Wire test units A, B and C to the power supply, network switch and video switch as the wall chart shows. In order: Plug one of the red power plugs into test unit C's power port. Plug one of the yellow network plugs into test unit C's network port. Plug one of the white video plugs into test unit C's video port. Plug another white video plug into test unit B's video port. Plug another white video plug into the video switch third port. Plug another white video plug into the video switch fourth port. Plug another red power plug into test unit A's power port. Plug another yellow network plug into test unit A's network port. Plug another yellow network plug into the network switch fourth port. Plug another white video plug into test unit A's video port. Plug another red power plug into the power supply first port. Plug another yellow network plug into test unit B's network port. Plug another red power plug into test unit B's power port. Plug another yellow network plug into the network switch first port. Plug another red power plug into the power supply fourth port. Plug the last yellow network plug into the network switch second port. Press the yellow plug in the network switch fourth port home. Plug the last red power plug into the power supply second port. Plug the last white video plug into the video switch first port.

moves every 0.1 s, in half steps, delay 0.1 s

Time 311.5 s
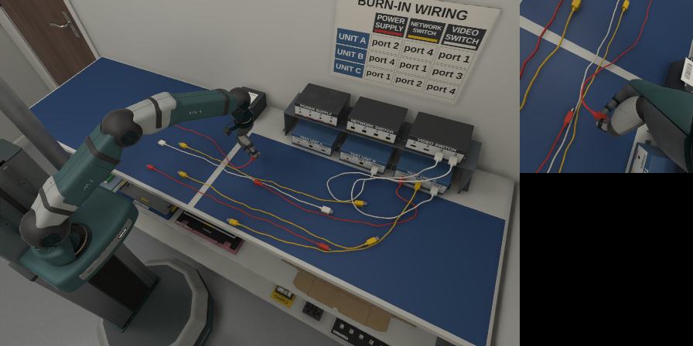C552 R467718441544580458446560558001t515536623i516559624m507545563e394634398

R464536488487424529500i502487495
R483558503494454519500
R504570520497484507500
R516558532499496502500
R521536536500498500500
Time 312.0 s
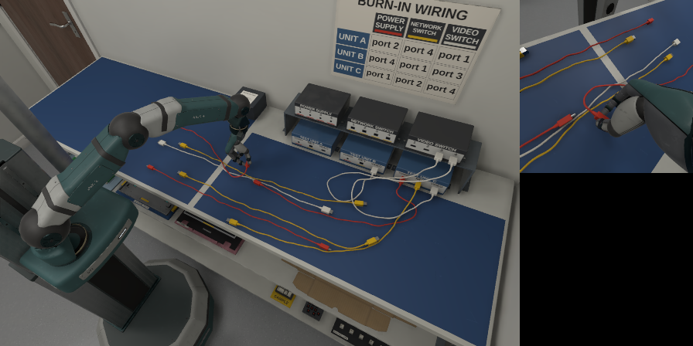C552 R462731443546585475415550514001t515536623i516558624m507545563e397646403

R512514523
R504504506
hold
R500500500501498498500
R500500500
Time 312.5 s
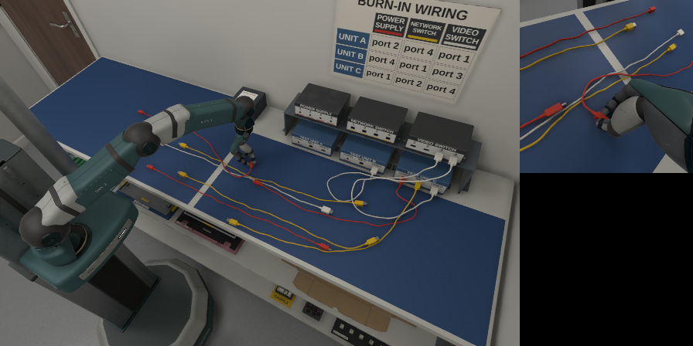C552 R464734447547585475415551514001t515536623i516558624m507545563e399652405

R500498500500500500500
hold
hold
Rt502509498i502490497
Rt501503499i501497499
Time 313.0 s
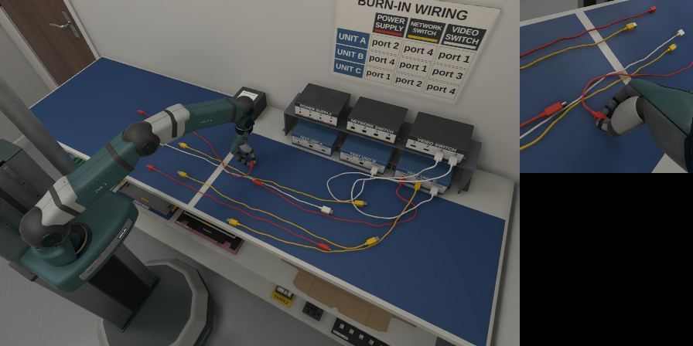C552 R464734447547585476415551513001t515536623i516558624m507545563e398652405

Rt500499500i500501500
Rt499497500i499503500
Rt500495500i500505500
Rt500492500i499507500m500498503
Rm500499504
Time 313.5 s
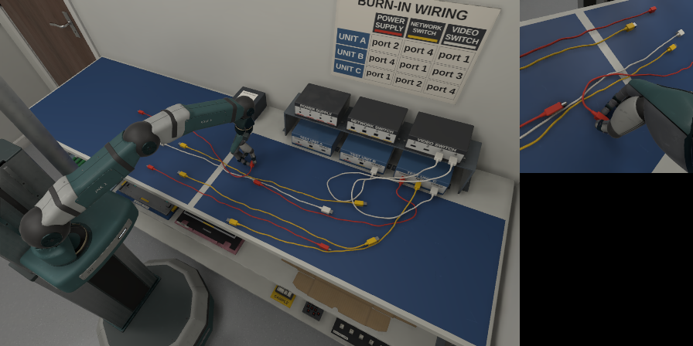C552 R464734447547585476415551513006t515532624i516562625m507545563e398652405

Rt500496501i499504501m500500506
R498496499t500498501m500500505
R496472500i500503501m500500503
R494448499502506496500i500503500m499500502
R497444497505536485500i500501500m499500502
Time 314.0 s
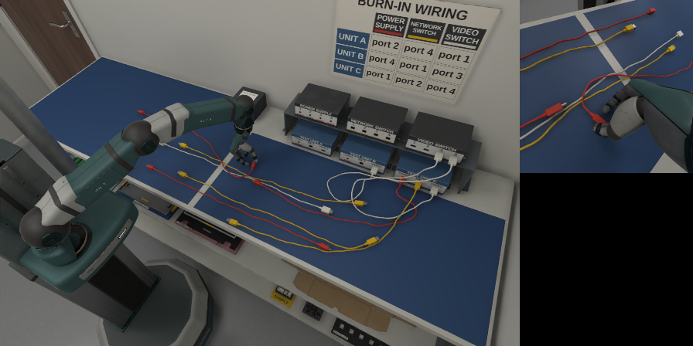C552 R464731447547585476415551513016t515525624i515568626m507544570e398650405

R503458493511568476500
R506474492517584473500i500499500m500500502
R509484491521588474500m500500502
R509488489525590478500m500500502
R509488489529590480500m500500502
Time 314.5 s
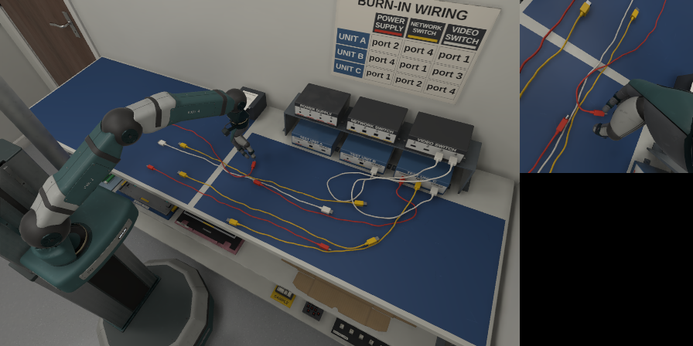C552 R465721444541580455457560568016t515525625i515569625m506544573e392631398

R509486489532588484500
R508486486535586485500
R509486484540586490500
R508486482544584491500
R508486482547582493500
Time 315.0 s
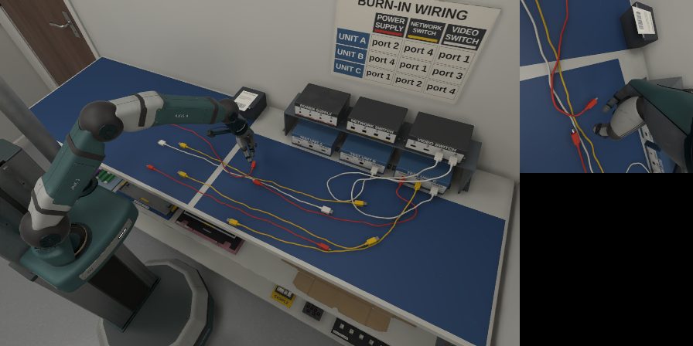C552 R467718441517589458527537589016t515525625i515569625m506544574e389621391

R506488481551580495500
R506488476554578496500
R506488476558576498500
R504490476562572499500
R503492475565568501500
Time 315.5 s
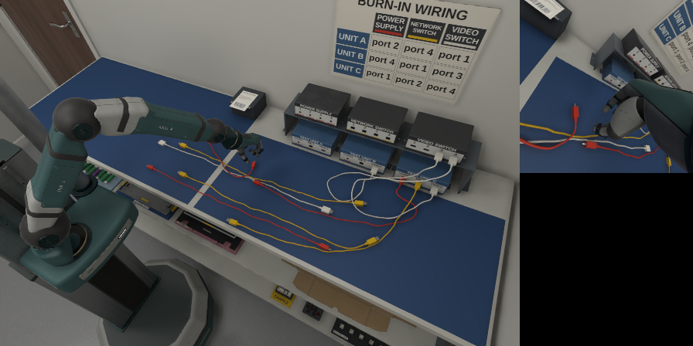C552 R468715437503600501585497552016t515525625i515569625m506544574e383611382

R503494473569566503500
R503496473573562503500
R503498475575556503500
R502500477577550504500
R502500481569540503500
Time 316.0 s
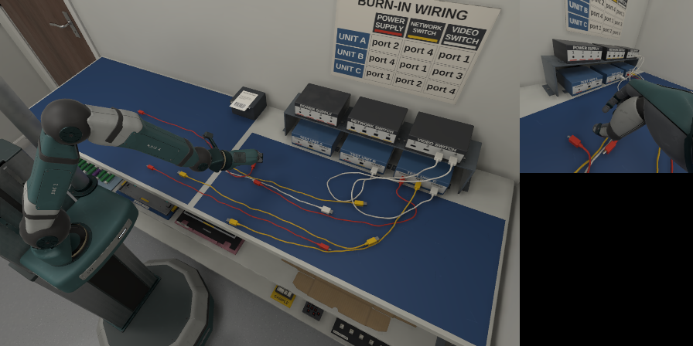C552 R469712432519579558598487486016t515525625i515569625m506544574e382608377

R502500486554528502500
R501502492530514502500
hold
hold
R500500500500500500500 B501500500
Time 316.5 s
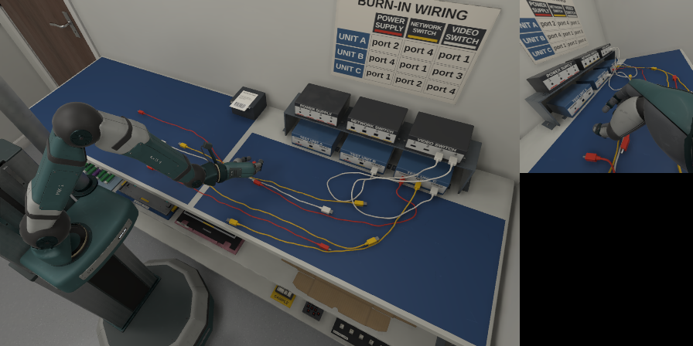C552 R470711430533552579593500462016t515525625i515569625m506544574e385611378

B510500498
B525500494
B538500491
B542500490
B535500491
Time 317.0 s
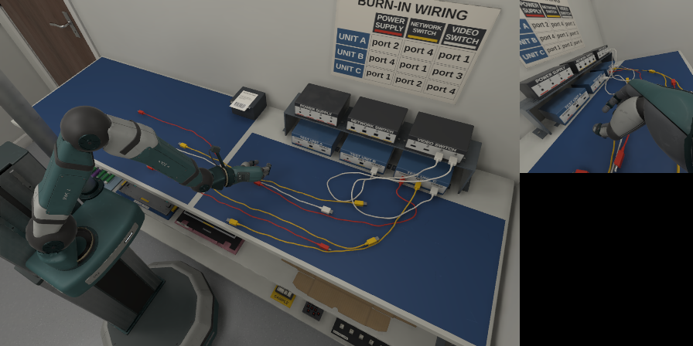C552 R482712422534552579592500460016t515525625i515569625m506544574e398611370

B521500494
hold
hold
hold
hold
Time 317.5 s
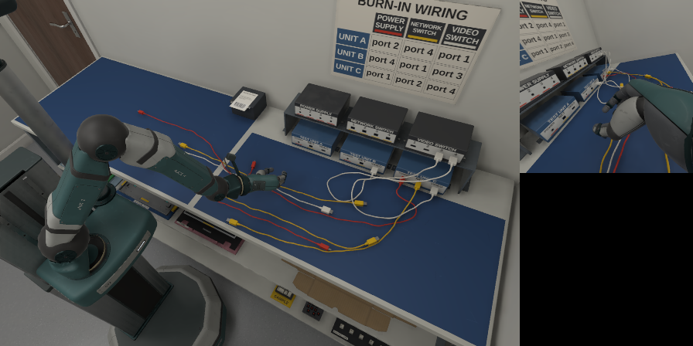C552 R489711416535552578591500459016t515525625i515569625m506544574e403611366

hold
hold
R480512511500496500500
R458528520500492500500
R438542531500490500500
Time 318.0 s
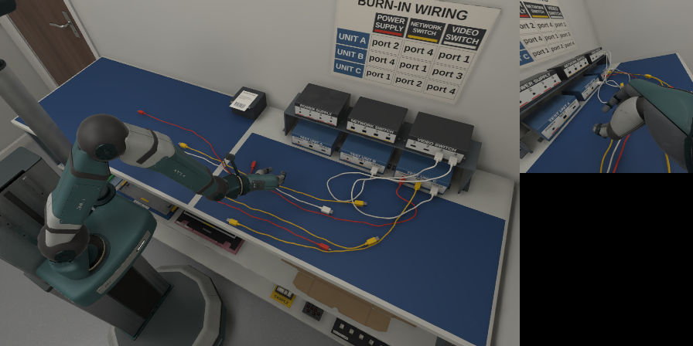C552 R488712417534552578592500460016t515525625i515569625m506544574e403612367

R427550539500486500500
R422552541500486500500
R424550542502486501500
R436542535502488501500
R455530526500490500500
